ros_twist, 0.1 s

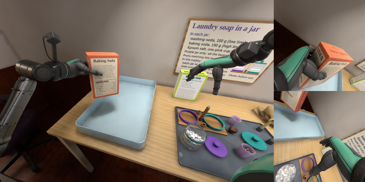R 398 -392 290, 0 0 -100, 97 26 0, 96, tips 16 -12 123, 21 106 124, 4 106 125, -13 107 122, -28 104 102. L 612 33 301, 22 -85 -47, -97 -25 0, 54, tips 14 -5 124, 21 -74 126, 4 -74 125, -13 -74 122, -28 -88 110. Base. Head -16 30. Camera 144 -25 508, 76 -24 -60, -27 -96 4

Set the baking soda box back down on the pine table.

right_twist: {linear: {x: 0.000, y: 0.000, z: 0.000}, angular: {x: 0.00, y: 0.00, z: 0.00}}
right_gripper: {position: 0.096}
right_thumb: {thumb_x: 0.000, thumb_y: 0.000, thumb_z: 0.000}
right_index: {index_x: 0.000, index_y: 0.000, index_z: 0.000}
right_middle: {middle_x: 0.000, middle_y: 0.000, middle_z: 0.000}
right_ring: {ring_x: 0.000, ring_y: 0.000, ring_z: 0.000}
right_little: {little_x: 0.000, little_y: 0.000, little_z: 0.000}
left_twist: {linear: {x: 0.175, y: 0.183, z: -0.096}, angular: {x: 0.01, y: -0.05, z: 0.79}}
left_gripper: {position: 0.040}
left_thumb: {thumb_x: 0.000, thumb_y: 0.000, thumb_z: 0.000}
left_index: {index_x: 0.000, index_y: 0.000, index_z: 0.000}
left_middle: {middle_x: 0.000, middle_y: 0.000, middle_z: 0.000}
left_ring: {ring_x: 0.000, ring_y: 0.000, ring_z: 0.000}
left_little: {little_x: 0.000, little_y: 0.000, little_z: 0.000}
cmd_vel: {linear: {x: 0.000, y: 0.000}, angular: {z: 0.00}}
head: {pan: 0.00, tilt: 0.00}
